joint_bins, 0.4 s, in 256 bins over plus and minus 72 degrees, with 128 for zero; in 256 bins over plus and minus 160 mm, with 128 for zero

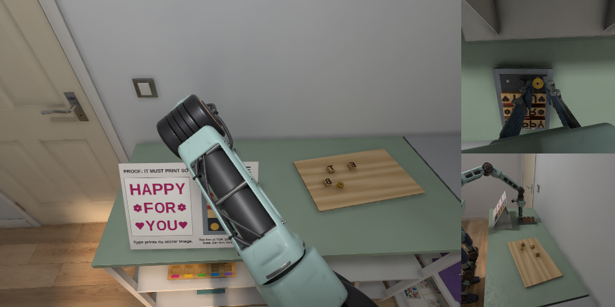R joints -37 67 -33 68 38 55 166, 615 208 856, -1 0 -100, -22 98 1, 26. Torso joints 428. Base. Camera 1 133 1567, 71 -2 -71, -3 -100 0

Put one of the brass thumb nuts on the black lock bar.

128 128 128 128 128 128 128 76 128 128 128 128
